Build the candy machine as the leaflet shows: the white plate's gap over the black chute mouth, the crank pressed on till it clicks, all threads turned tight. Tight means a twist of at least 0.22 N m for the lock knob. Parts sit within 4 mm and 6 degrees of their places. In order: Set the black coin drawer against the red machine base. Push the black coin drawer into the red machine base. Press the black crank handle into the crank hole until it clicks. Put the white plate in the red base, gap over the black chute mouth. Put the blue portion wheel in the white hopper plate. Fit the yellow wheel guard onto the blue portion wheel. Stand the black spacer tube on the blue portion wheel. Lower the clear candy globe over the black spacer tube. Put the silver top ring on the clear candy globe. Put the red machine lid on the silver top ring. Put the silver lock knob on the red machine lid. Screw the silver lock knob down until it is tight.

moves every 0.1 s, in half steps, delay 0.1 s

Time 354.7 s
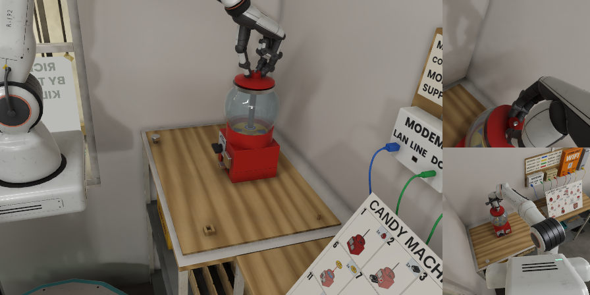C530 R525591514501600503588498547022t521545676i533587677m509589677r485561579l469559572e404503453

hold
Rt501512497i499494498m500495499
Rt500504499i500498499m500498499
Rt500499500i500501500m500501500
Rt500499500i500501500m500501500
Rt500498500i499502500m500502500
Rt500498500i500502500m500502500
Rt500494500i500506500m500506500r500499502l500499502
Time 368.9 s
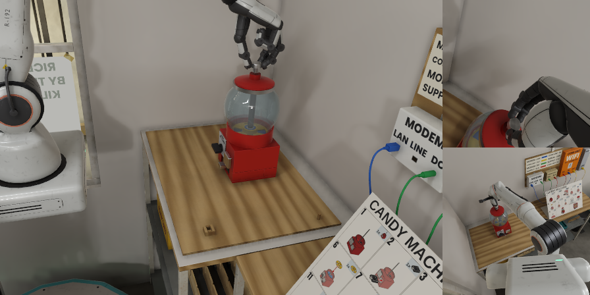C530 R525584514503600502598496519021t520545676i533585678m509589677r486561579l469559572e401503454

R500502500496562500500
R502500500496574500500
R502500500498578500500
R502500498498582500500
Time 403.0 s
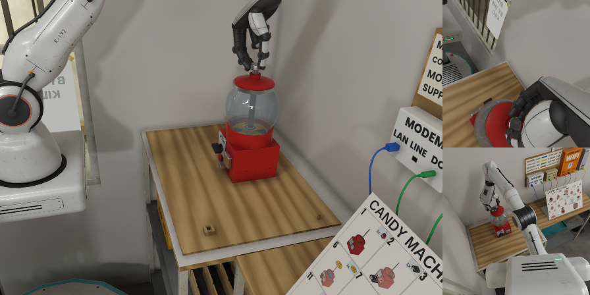C530 R525585513521595476439532572023t522544676i533588677m509590677r486557586l470557578e441524469

R496498498r500501496l500501497
R498498498500508500500
R498498500500526500500i498491497r499501497l500501497
R500498502500548500500
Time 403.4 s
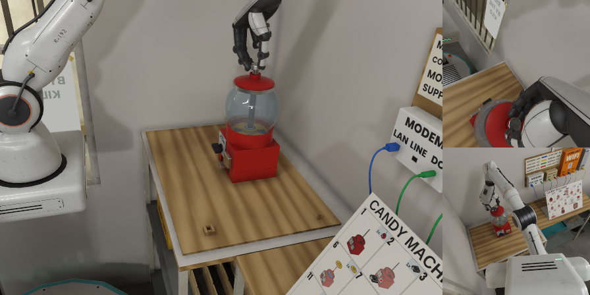C530 R525585513518595474445532577023t522544676i533587677m509590677r486558582l470558574e440523468

R502498502500570498500r499502498l500501498
R502498502500584498500
R504498500500588498500
R504498500502588498500r500502499
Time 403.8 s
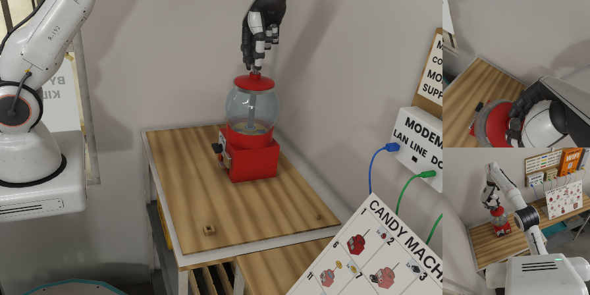C530 R525585514500594467496533594023t521544676i533587677m509590677r486560580l469559573e435519465

R504498498502588496500
R504498498500586496500
R504498496500586498500
R504498496500586498500
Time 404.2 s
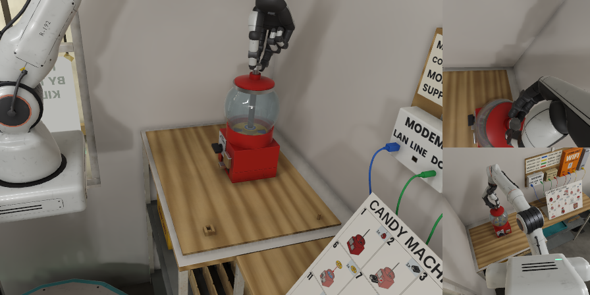C530 R526585514480594473554534577023t521544676i533587677m509590677r486561580l469559572e429514463

R504498494500584496500
R502498494500582496500
R502498494500582498500
R502498492498584500500
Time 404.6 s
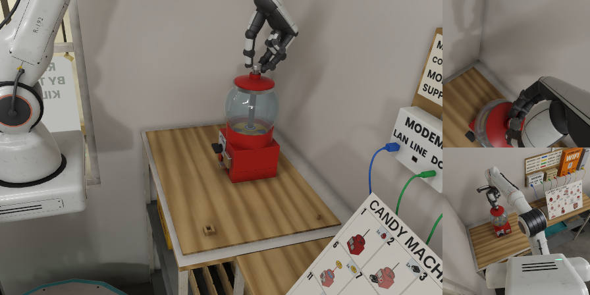C530 R526585514468594491590533530023t521544676i533587677m509590678r486561580l469559572e423511463

R500498492498588500500
R500498492498592500500
R497498490498596500500
R497498490498598500500
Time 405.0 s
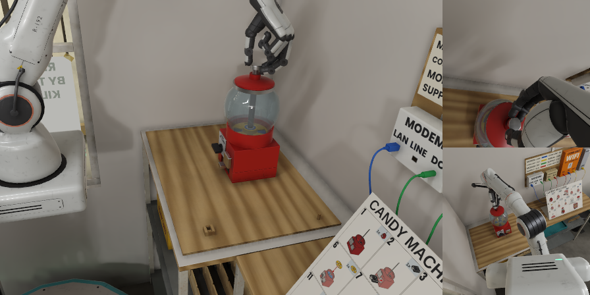C530 R526585514469594513588533466023t521544676i533587677m509590678r486561580l469559572e422511464

R495498490498604500500
R493498490498610502500
R491498490498610502500
R492498492498608504500
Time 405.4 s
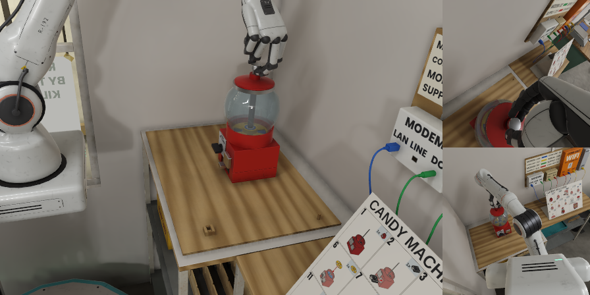C530 R526585513489594531536533413023t521544676i533587677m509590678r486561580l469559572e426514469

R492498494500602504500
R492498496500590502500
R492498496500576502500
R492498498500562502500
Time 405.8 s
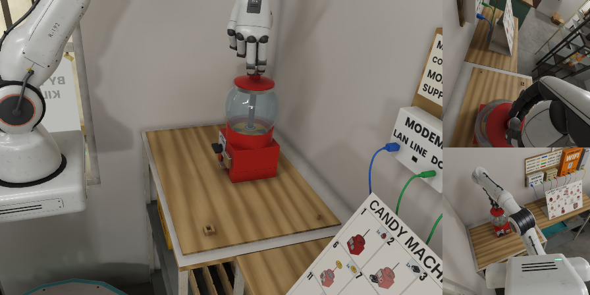C530 R526585513510595531472533410023t521544676i533587677m509590678r486561580l469559572e434520473

R494498498500556502500
R494498498502556502500
R494498498502556502500t502520494i499494498m499489495r499501499l500501499
R494498498502554502500t502518495i499495499m499489496
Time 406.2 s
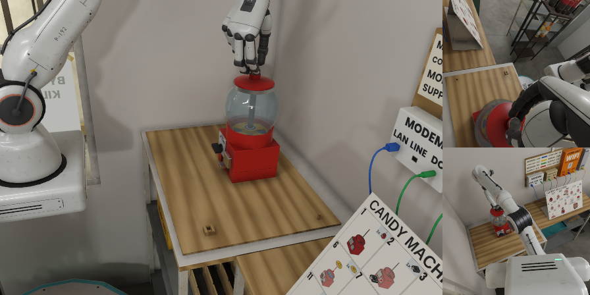C530 R526585512522595524437532429023t520544676i533587677m509591678r486561580l469559572e438524474

R494498500502554500500
R492498500502554500500t504521493i499494498m499487495l501500500
R492498502502556500500t506525492i499493497m499486494
R494498502502556500500t507528491i499492497m499485494
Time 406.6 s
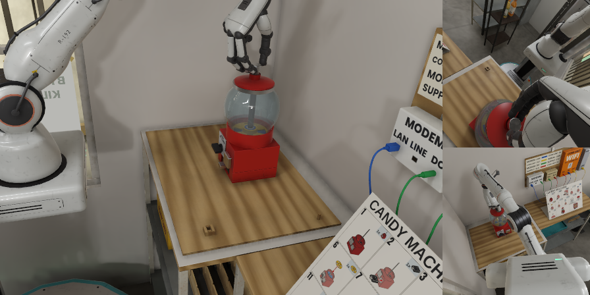C530 R526585512530595513414532461023t517544676i533586676m509591677r485562579l469560572e441526474

R494498502502556500500t508528491
R494498502502556500500t509530491i498491498m500483494
R496498502504554500500
R496498504504552500500t511530490
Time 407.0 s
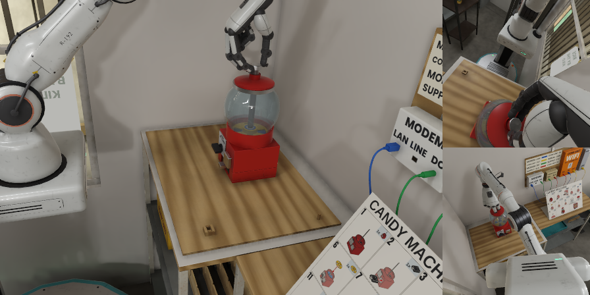C530 R525585512533595499405533499022t515544676i534585677m510591678r485562579l469560572e443527473

R496500504502544500500t513530490i498492497m498482493
R498500502502532500500
Rt516529490
hold
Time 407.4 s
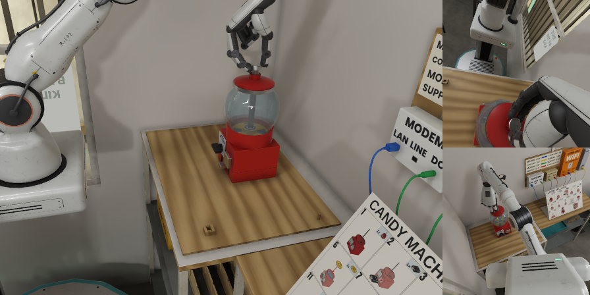C530 R525585512531595492408532521021t514545676i534584676m508590678r485562579l469560572e444527472

R498500500502502500500t517530490
hold
hold
Rt513521494i498494498m500488495
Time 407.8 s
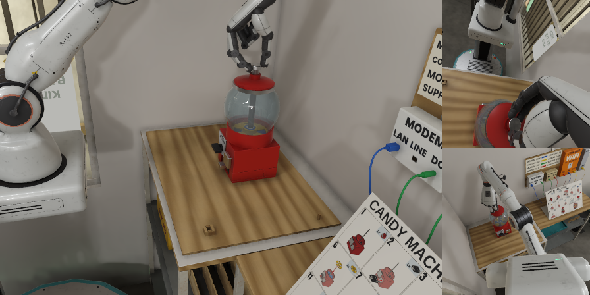C530 R525585513531595492408532521022t514544676i534585677m508590678r485562579l468560572e444527472

Rt504506499i499498500m500496499l500500501
Rt500499500i500501500m500501500l500500501
Rt500499500i500501500m500501500l501500500
Rt500499500i500502500m500502500l501500500
Rt501499500i500503500m500503500
Rt502494500i500507500m500506500r500499502l500499502
Rt505493500i500510501m500504500r501497505l500498503
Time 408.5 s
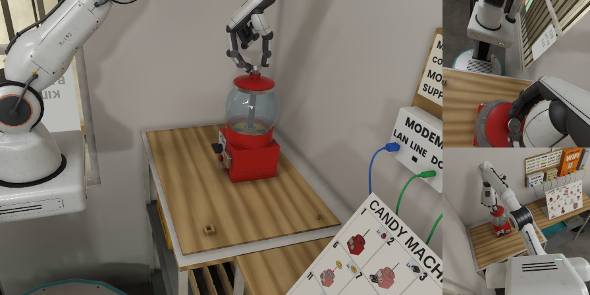C530 R525585513531595492408532522028t514541676i534588677m508593678r485562579l468560572e444527472

Rt506495500r501497509l501497508
Rt505499501i500503501r500499506l501498504
Rr500499503l502498507
Rt501501500r500500503l501499505
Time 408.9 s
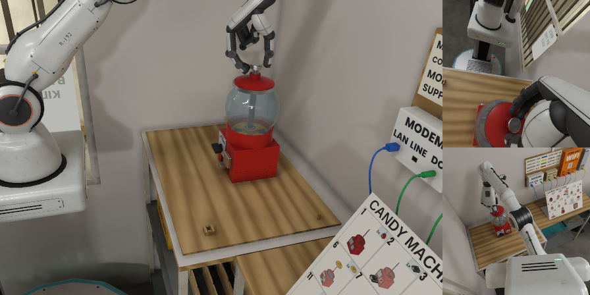C530 R525585513531595493408532522040t520535677i534597678m508597678r486559587l469557578e443527472

Rl501499505
Rr500500503
Rr500500503
hold
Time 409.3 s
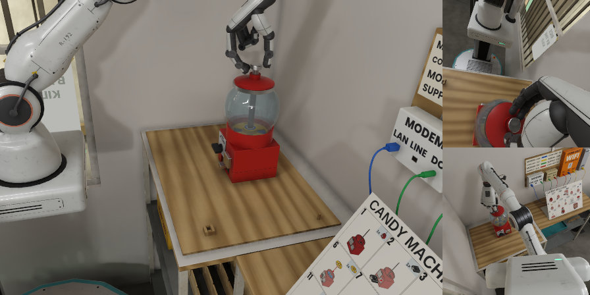C530 R525585513531595493408532522039t521536676i534596678m508597678r486558591l470555584e444527472

Rr500499502l500500501
R498494496t500497500i500504500m500504500
R498480496t500491500i500509500m500509500r500499501
R498466496t501486500i500514500m500514500
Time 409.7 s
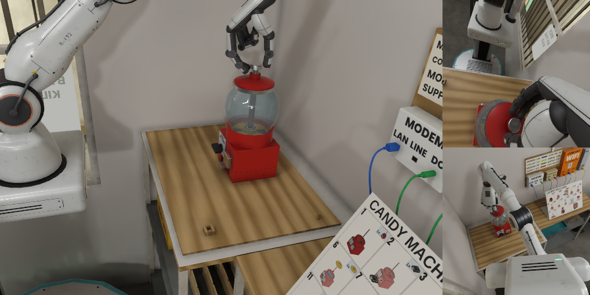C530 R525584513531595493408532522042t521535676i534598678m508599678r486557593l469555585e444527472

R496454494t501488500i500512500m500512500
R489448491
R477452481t500497500
R464460470
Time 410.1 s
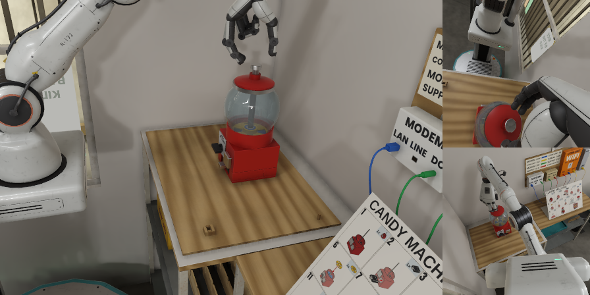C530 R524574512531595493408532522069t522522676i534612678m509612678r486557594l469555585e443526471

R456466462
R454470460
R460478468
R473486475
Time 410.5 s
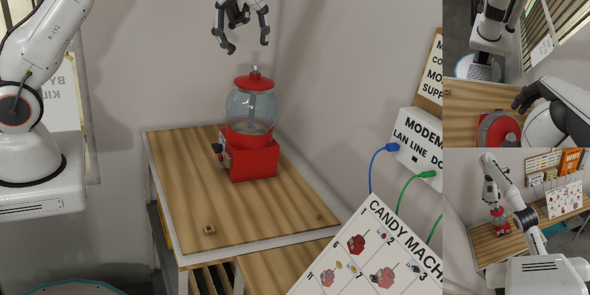C530 R515567504532595493408533522070t521521676i534612678m509613678r486557594l469555585e432517466

R487494487
R496498494
hold
hold
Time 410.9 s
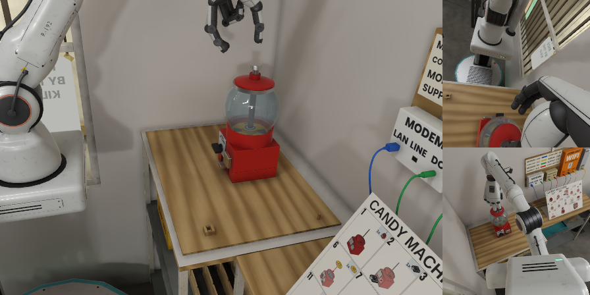C530 R513566502531595493408532522070t521521676i534612678m509613678r486557594l469555585e431516465

hold
hold
hold
hold
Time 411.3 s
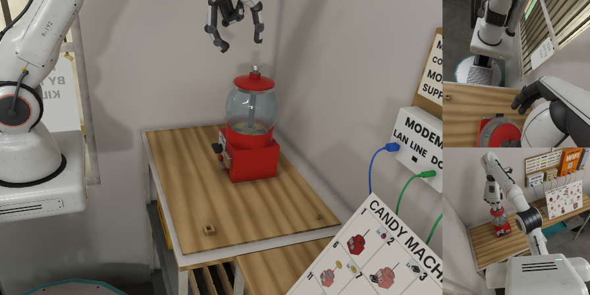C530 R513566502531595493408532522070t521521676i534612678m509613678r486557594l469555585e431516465

R498498498
hold
hold
hold
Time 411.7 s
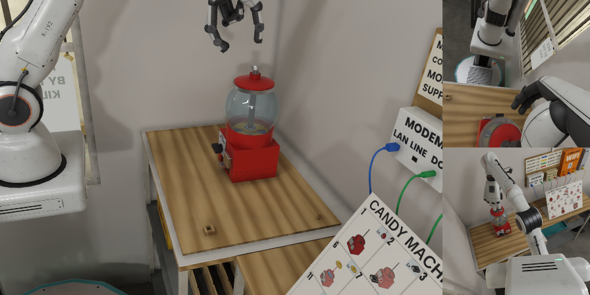C530 R513566502531595493408532522070t521521676i534612678m509613678r486557594l469555585e431516465

done
